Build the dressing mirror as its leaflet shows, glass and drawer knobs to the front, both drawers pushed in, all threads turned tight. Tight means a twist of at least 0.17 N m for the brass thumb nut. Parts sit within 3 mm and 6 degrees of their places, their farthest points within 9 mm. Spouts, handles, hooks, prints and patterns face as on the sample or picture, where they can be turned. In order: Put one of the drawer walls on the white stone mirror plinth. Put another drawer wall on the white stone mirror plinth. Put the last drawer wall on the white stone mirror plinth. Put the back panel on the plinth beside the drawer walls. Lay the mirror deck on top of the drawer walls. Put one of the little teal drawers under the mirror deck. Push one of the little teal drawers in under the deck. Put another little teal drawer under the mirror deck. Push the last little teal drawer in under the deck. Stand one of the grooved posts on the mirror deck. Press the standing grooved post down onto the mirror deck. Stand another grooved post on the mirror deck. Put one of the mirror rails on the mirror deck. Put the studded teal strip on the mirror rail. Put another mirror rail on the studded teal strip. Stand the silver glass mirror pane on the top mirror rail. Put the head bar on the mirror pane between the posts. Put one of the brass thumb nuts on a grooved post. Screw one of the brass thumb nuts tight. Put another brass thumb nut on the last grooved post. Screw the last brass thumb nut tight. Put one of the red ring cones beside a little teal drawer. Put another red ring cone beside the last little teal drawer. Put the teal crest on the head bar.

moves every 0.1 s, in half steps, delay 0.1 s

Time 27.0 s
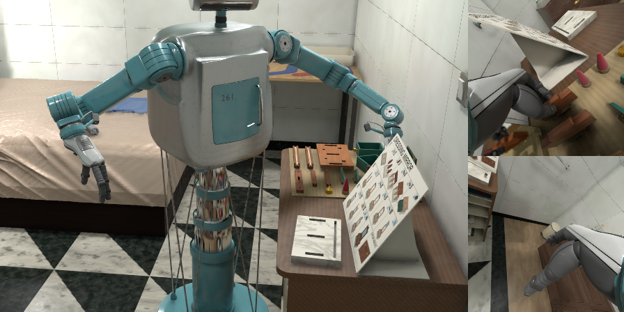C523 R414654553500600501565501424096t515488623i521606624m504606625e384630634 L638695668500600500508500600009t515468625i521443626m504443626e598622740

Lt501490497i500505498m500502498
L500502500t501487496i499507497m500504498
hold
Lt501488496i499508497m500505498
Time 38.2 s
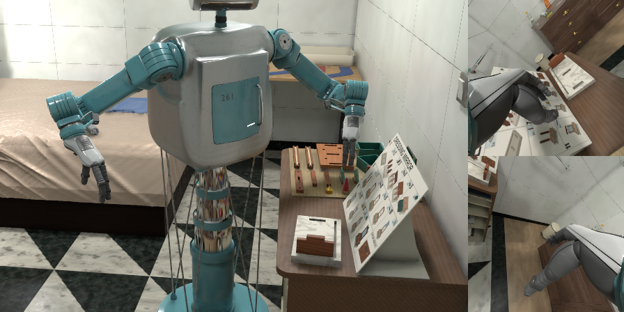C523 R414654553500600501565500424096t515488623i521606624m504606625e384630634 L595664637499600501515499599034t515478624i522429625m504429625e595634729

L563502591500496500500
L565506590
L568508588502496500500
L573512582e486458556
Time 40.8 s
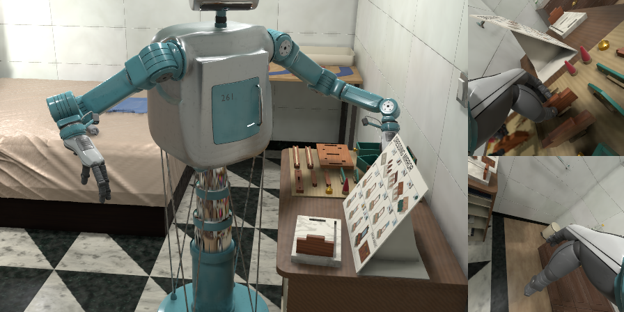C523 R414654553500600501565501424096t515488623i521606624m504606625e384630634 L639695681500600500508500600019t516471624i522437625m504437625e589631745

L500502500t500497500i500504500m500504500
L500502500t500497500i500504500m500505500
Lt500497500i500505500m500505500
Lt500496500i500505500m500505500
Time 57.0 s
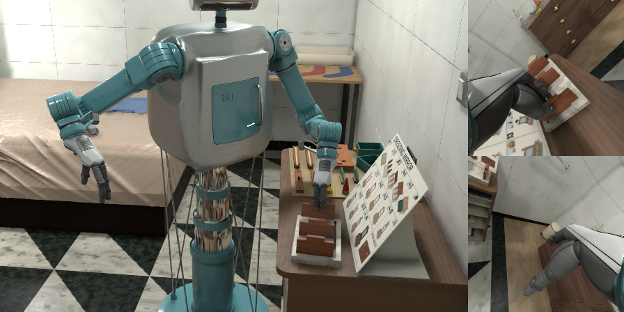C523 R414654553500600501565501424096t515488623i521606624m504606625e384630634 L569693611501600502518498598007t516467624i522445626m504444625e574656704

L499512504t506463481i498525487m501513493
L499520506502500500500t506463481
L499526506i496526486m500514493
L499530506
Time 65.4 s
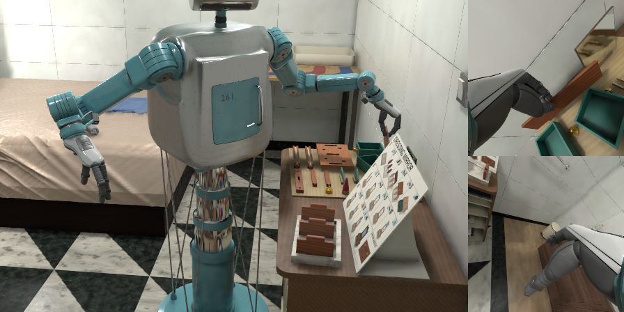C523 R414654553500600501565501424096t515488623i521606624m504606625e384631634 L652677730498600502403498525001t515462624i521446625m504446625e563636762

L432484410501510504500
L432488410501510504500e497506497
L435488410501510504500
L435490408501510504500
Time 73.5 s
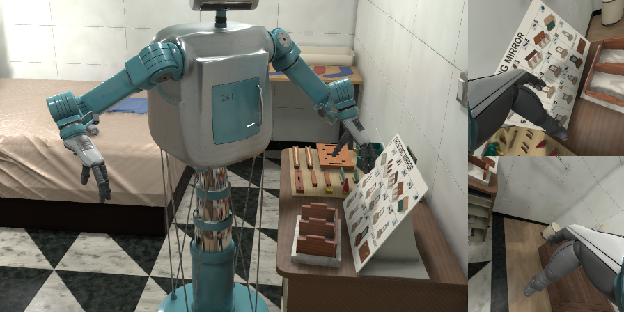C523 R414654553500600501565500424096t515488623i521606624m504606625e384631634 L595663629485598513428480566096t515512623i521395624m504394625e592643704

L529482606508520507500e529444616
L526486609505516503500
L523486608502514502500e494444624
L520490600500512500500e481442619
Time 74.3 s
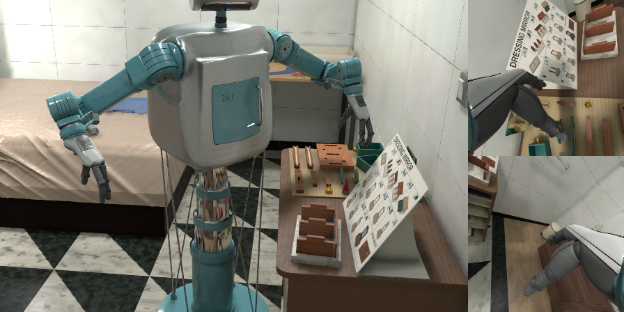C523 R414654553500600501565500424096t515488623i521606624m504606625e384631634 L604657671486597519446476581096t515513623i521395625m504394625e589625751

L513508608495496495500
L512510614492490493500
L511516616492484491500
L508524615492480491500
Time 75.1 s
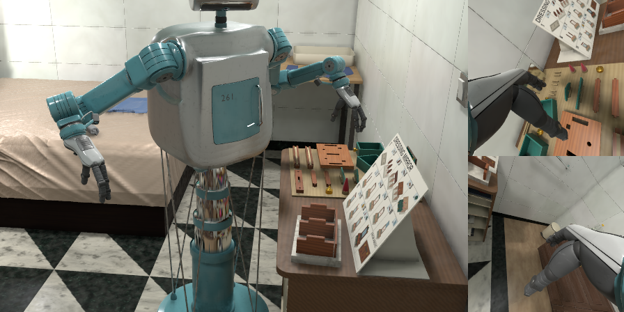C523 R414654553500600501565500424096t515488623i521606624m504606625e384631634 L608663716494600505429493570096t515513623i521395625m504394625e537637766

L498550578496464493500e424506480
L498552568497462495500e436506477
L497556560499462494500
L496562550499462496500
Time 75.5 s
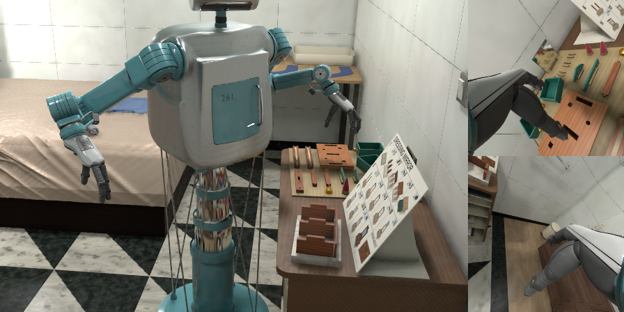C523 R414654553500600501565500424096t515488623i521606624m504606625e384630634 L608675735499600500411499545096t515513623i521395625m504394625e517640760

L496566540499462496500
L497570531500462498500
L498570521502464498500
L498566511502468498500e488528454
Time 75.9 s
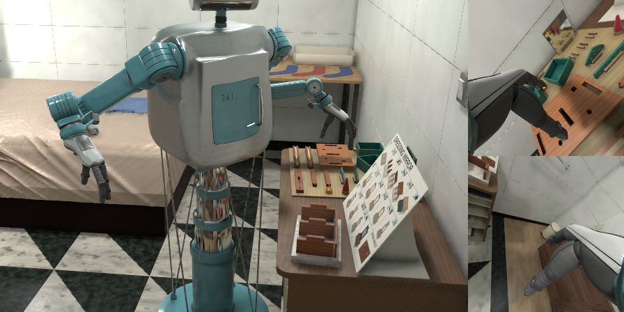C523 R414654553500600501565501424096t515488623i521606624m504606625e384630634 L607689743502600499402502519096t515513623i521395625m504394625e511647749

L499550504500482500500e493512479
L500532500500494500500e498498500
L500514500e501492512
L500504500e499492515
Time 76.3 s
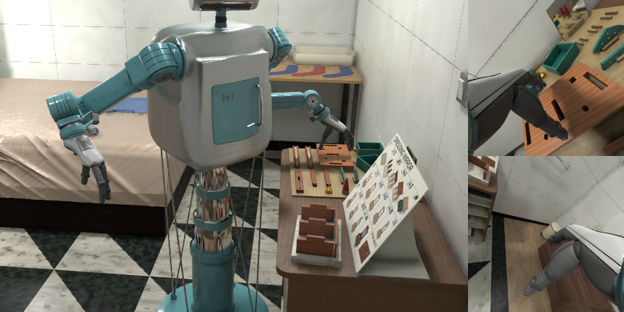C523 R414654553500600501565501424096t515488623i521606624m504606625e384630634 L607699744502600500400502508096t515513623i521395625m504394625e510647747

hold
hold
hold
hold
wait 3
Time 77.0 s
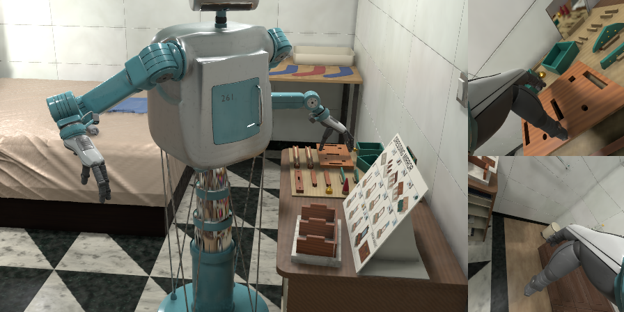C523 R414654553500600501565501424096t515488623i521606624m504606625e383631634 L607699744502600500400502508096t515513623i521395625m504394625e510647748

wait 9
Li500497499
Lt500506498i500491496m500495498
Lt500514492i500481489m500487492
Lt501520487i500479485m500481487
Lt502517486i500483487m500482486
Lt500510491i500490490m500488490
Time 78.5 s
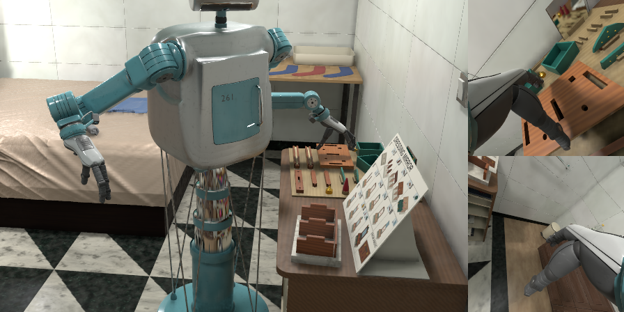C523 R414654553500600501565501424096t515488623i521606624m504606625e384631634 L607699744502600500400502508096t515527615i521379617m504382618e510647748

Li500496495
hold
hold
L498514498t500495504i500505504m500505504
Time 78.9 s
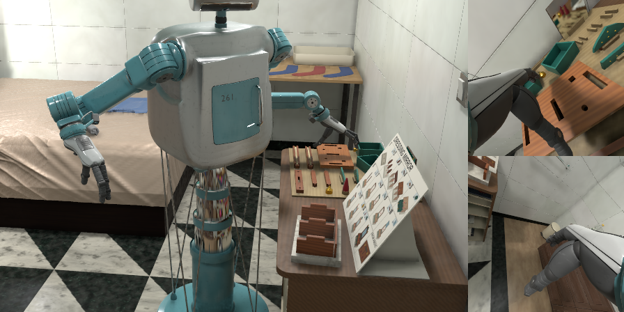C523 R414654553500600501565501424096t515488623i521606624m504606625e384631634 L607699744502600500400502508096t515536607i521371607m504370608e510647748

L496528499
L496532499t500496504i500505504m500505504
L496528499t500497503m500503503
L498518500t500500499m499500500
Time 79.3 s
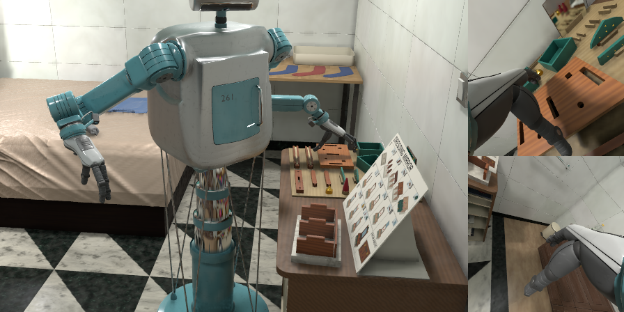C523 R414654553500600501565501424096t515488623i521606624m504606625e384631634 L607703744502600500400502508096t515532611i521376611m504375612e510648747

L500506500t500501500m500501501
Lt500500499
Lt500496502i500502501m500502501
L500500500498500502500t500499501i500501501m500502502
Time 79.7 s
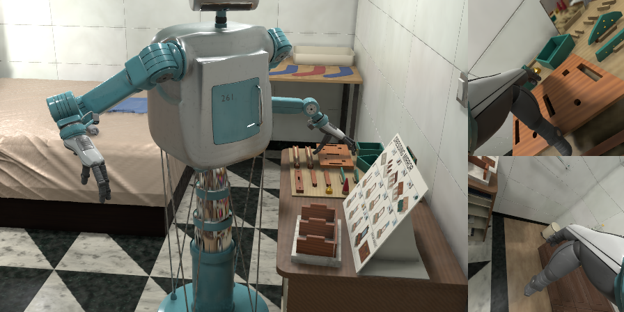C523 R414654553500600501565501424096t515488623i521606624m504606625e384631634 L606706744502600500400502508096t515531611i521377612m504376614e510648746

Lt500493505i500506506m500507506
Lt500491506i500510507m500511508
L500502500t500491506i500513508m500512508
Lt500495504i500512507m500507504
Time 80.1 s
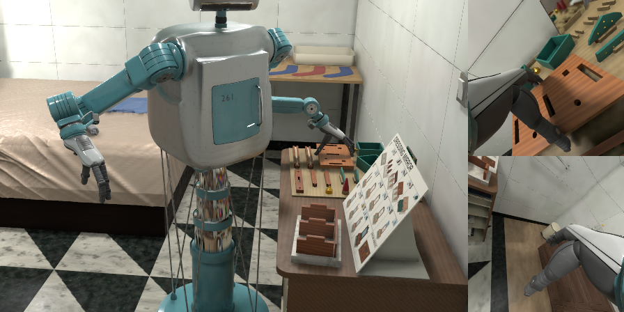C523 R414654553500600501565501424096t515488623i521606624m504606625e384631634 L606706744501600499400502508096t516525616i521384619m504384621e511648747

L500504500t500495502i500506502m500503499
L498506500t500484506i500512503m500505499
Lt501474508i499517504m500508500
L500502500i499518505
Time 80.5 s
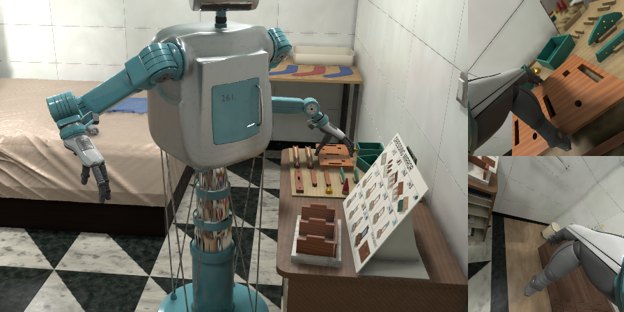C523 R414654553500600501565501424096t515488623i521606624m504606625e384631634 L606706744502600499400502508096t516524617i521386619m504386620e511648747

Lt500470508i499522507m500513504
Li500522507
hold
hold
L498490500
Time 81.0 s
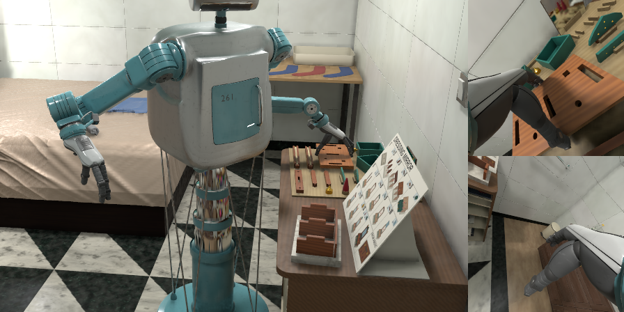C523 R414654553500600501565501424096t515488623i521606624m504606625e384631634 L607706744502600499400502508096t516524617i521386620m504386622e511648747

L500472500500504502500
L503442495500514502500
L505418485501524504500
L507408468502530508500
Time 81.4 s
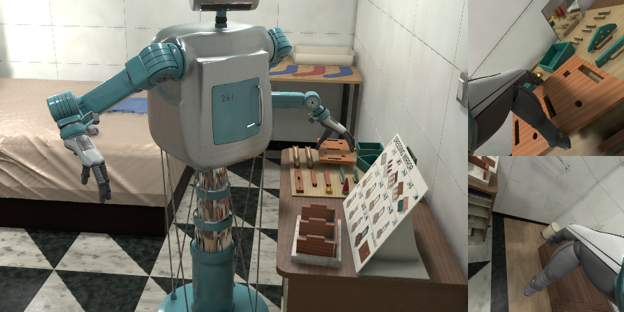C523 R414654553500600501565501424096t515488623i521606624m504606625e384631634 L607698743500600499401500514096t516524617i521386620m504386622e511646750

L510406451503532512500
L510410434503528516500
L510416424506524519500
L508424416507520521500
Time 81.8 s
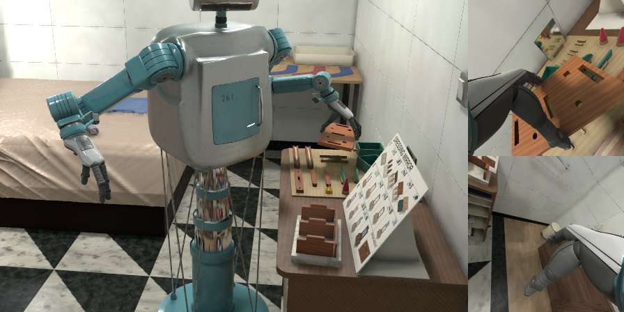C523 R414654553500600501565501424096t515488623i521606624m504606625e384631634 L608679732491600503407491535096t516524617i521386620m504386622e521639762

L505432411509516521500
L502440405508512519500
L499446400508510517500
L496452397508508517500
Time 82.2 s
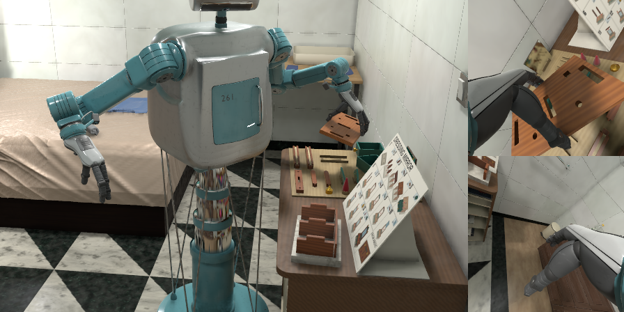C523 R414654553500600501565501424096t515488623i521606624m504606625e383631634 L608665713477597511414475544096t516524617i521386620m504386622e546636767

L494460395507506515500e642452473
L489468394505504513500e636438466
L483476395504502509500t501469508i499521506e623438453
L482482406501500506500e598454444
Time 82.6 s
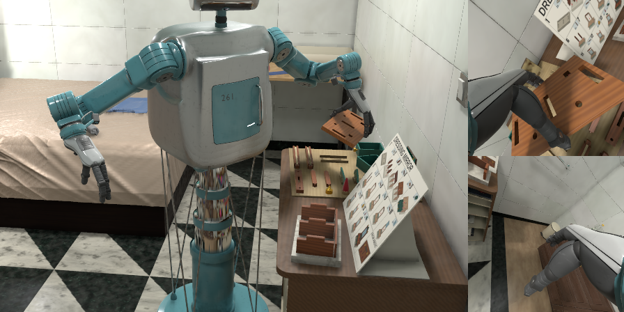C523 R414654553500600501565501424096t515488623i521606624m504606625e384630634 L606657691468593518419464546096t516524617i521386620m504386622e576627761

L484488416501500504500e580462442
L483494420e567472441
L481496420e552496429
L478500419e536528419
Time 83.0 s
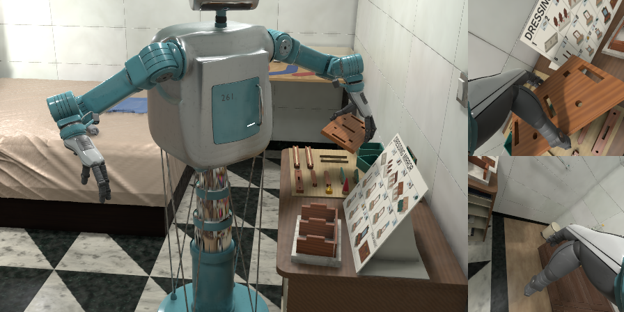C523 R414654553500600501565501424096t515488623i521606624m504606625e384630634 L603655674466592520419461545096t516524617i521386620m504386622e595618749

L475502411496500499500e528538410
L471506402495500495500e526532400
L465510397492500491500e523520397
L461516396492500490500e519510400
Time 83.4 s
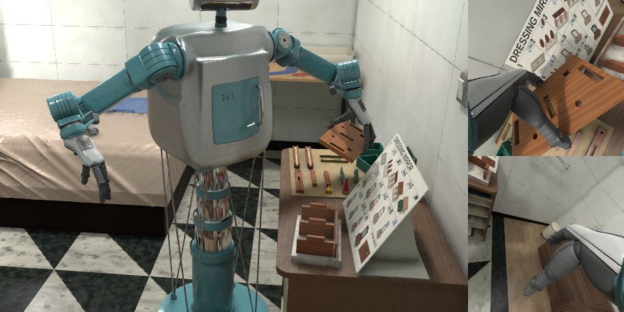C523 R414654553500600501565501424096t515488623i521606624m504606625e384630634 L597657655468593518419464545096t516524617i521386620m504386622e602624730

L462520398491498488500e511506401
L460522400491496486500e497518400
L458526403490496484500e481532402
L457530403490496482500e469536404
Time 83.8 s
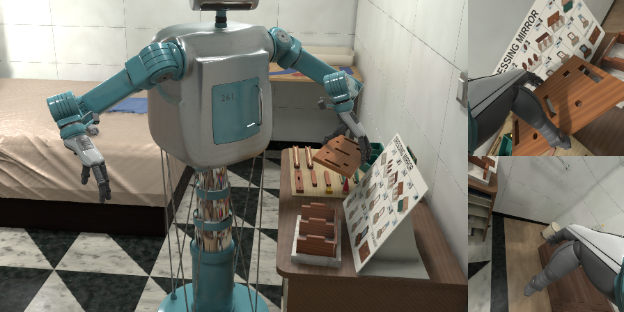C523 R414654553500600501565501424096t515488623i521606624m504606625e384631634 L588662630479597511414476545096t516524617i521386620m504386622e603629702

L459532405490494482500e462532408
L459536405490490482500t499468508i499520506m501512502e456528409
L459538406490488484500e450524411
L459540406491486486500e443520414
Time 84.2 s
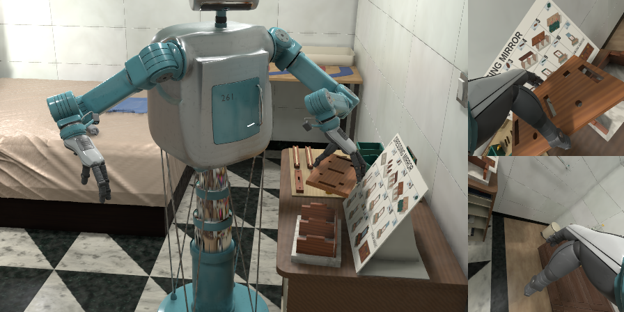C523 R414654553500600501565501424096t515488623i521606624m504606625e384631634 L580670610492600504409491540096t516523617i521386620m504386622e594635682

L462542408493482485500e434514414
L464544410496478489500e426508414
L471544420496478493500e429504425
L481542439497478497500e437502444
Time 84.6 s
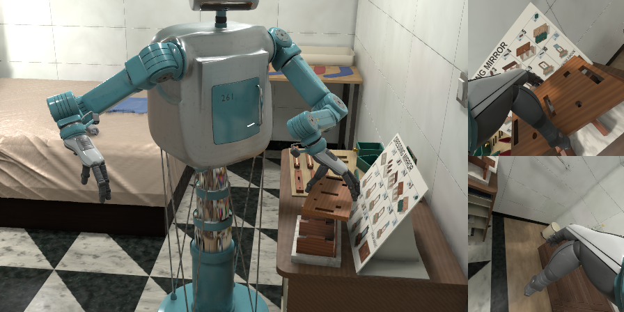C523 R414654553500600501565501424096t515488623i521606624m504606625e384630634 L574678592500600500404500529096t515523617i521386620m504386622e583636668

L490538463498484498500e456502465
L495534487
L500524498
hold
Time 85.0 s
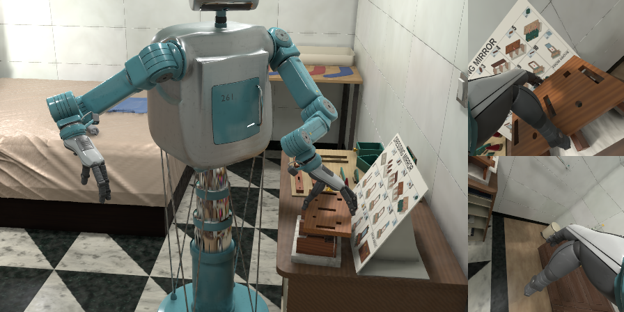C523 R414654553500600501565501424096t515488623i521606624m504606625e384631634 L572686586501600499402501520096t515523617i521386620m504386622e573637660

L500502500
Lt501468508
hold
hold
L485500505498498498500
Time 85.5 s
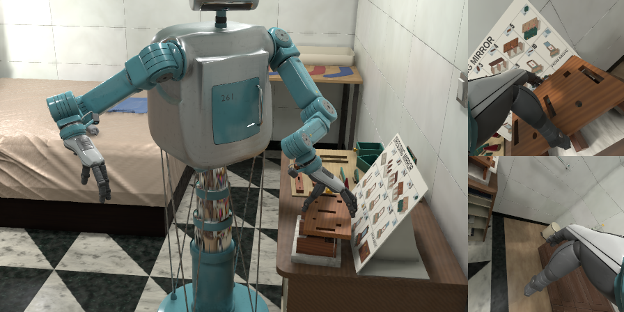C523 R414654553500600501565501424096t515488623i521606624m504606625e384631634 L572687586501600499402501520096t516523617i521386620m504386622e572637660

L469504509496498499500
L467510507496498499500
L477516505
L486516503
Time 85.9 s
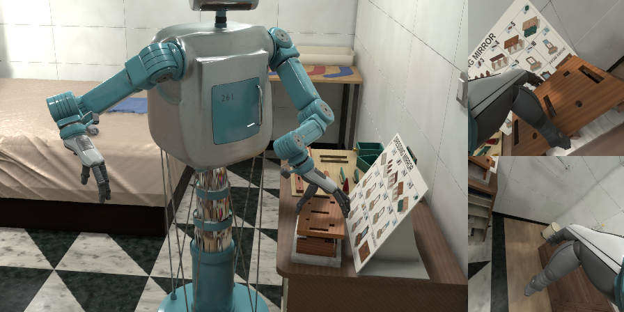C523 R414654553500600501565501424096t515488623i521606624m504606625e384631634 L567689587502600497402502519096t516523617i521386620m504386622e570639661

L496512501
L500506500
hold
hold
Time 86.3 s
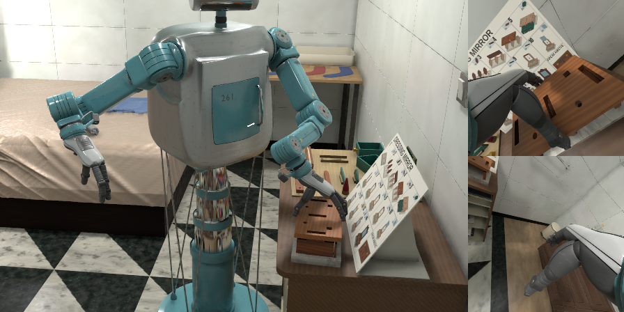C523 R414654553500600501565501424096t515488623i521606624m504606625e384631634 L566691587502600497402502519096t515523617i521386620m504386622e569640661

hold
Lt501467508m500512502
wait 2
L500506502
L500512502502500500500
L498518502
L498518502502500500500
L499516504
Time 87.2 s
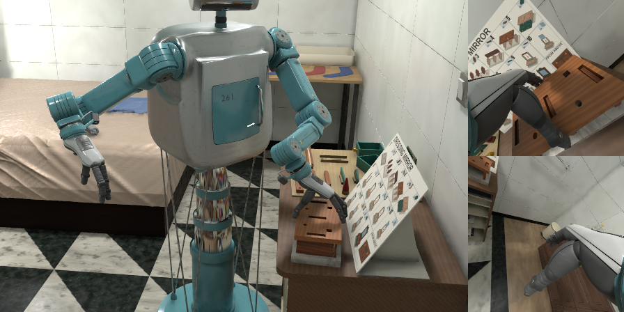C523 R414654553500600501565501424096t515488623i521606624m504606625e384631634 L566693587502600497402503519096t516523617i521386620m504386622e568641661

L499520504502500502500
hold
Lt500472508i500524507m500515503
hold
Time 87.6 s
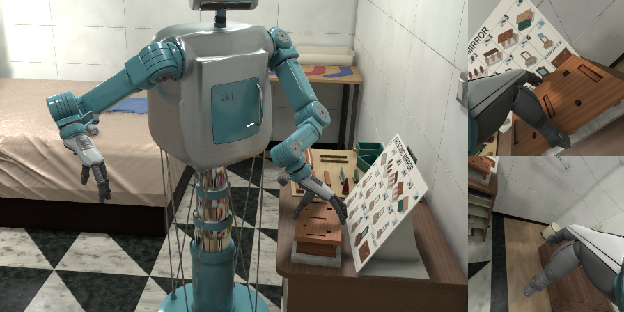C523 R414654553500600501565500424096t515488623i521606624m504606625e384631634 L566694587502600497402503519096t516524617i521386620m504386622e568641661

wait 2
L501512504502500500500t498485505i500512504m500507501
L500504502t500499500i500499500m500499500
L500502502500500500500t498501499i500499499m500499499
L500498502t500502499i500499499m500499499
L502488502t501503498i500499499m500499499
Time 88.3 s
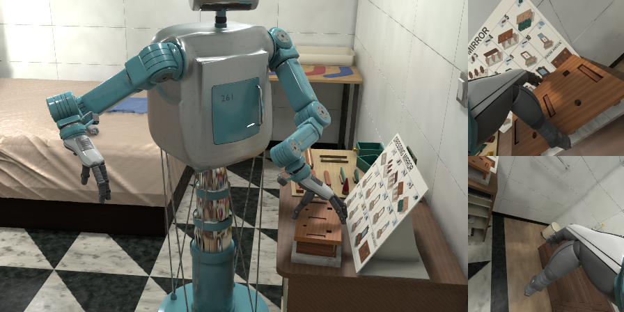C523 R414654553500600501565501424096t515488623i521606624m504606625e384631634 L566694587502600497402503519096t516524617i521383619m504383621e568641661

L502476500t498503498i500498498m500498498
L500472500t499505496i500493494m500493494e511486494
L500474500t499502498i500495496m500495495
L500484500
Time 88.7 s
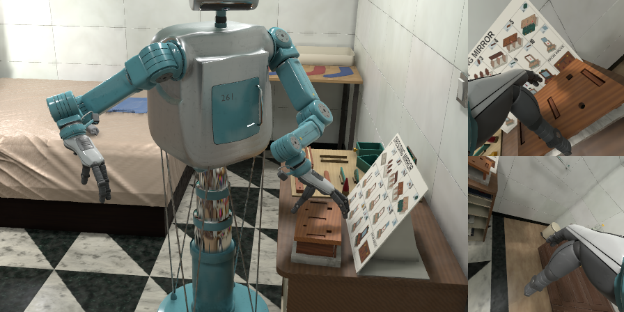C523 R414654553500600501565501424096t515488623i521606624m504606625e384630634 L566689587502600497402503519096t515530613i521379615m504379616e569640661

hold
Li500501500
hold
L500500500t500498501i500504503m500502502
L500490500t500494504i500509506m500508506
L501480504500502500500t500490506i500512508m500512508
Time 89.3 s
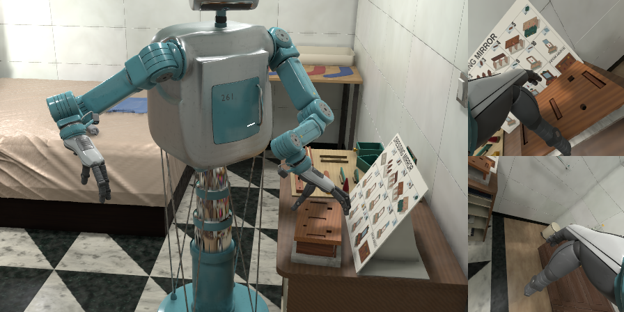C523 R414654553500600501565501424096t515488623i521606624m504606625e384630634 L566688587502600497402503519096t515528614i521380615m504379616e570639660

L508476517502512500500t500491505i500510506m500511507
L515478532502522500500t500493504i500505503m500505503
L521482542502526500500t501495503i500503502m500503502
L522486546504526499500t501499501i500502501
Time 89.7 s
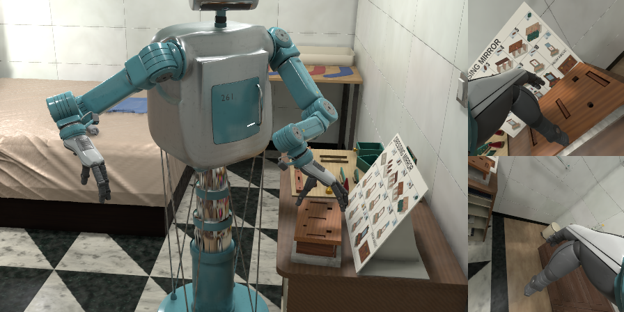C523 R414654553500600501565501424096t515488623i521606624m504606625e384630634 L568683592502600498404503529096t515517620i521391622m504390623e578639667

L516490537504520499500t500495500i500510503m500506501
L509494525502514500500t500498501i500501500m500501500
L505496513t500493502i500503501m500503500
L503498505500502500500t500501501i500495499m500498500
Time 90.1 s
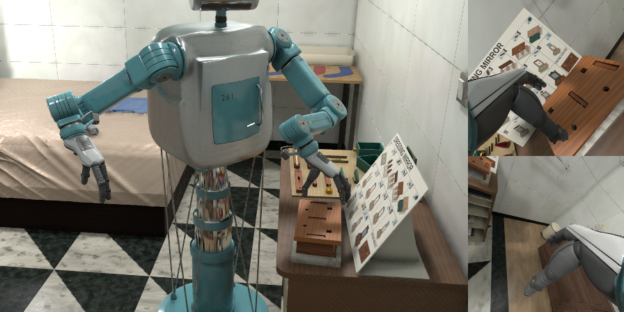C523 R414654553500600501565500424096t515488623i521606624m504606625e384630634 L571681599503600499409503541096t515514621i521397625m504394624e583639673

L500500500
hold
hold
hold
Le492510502
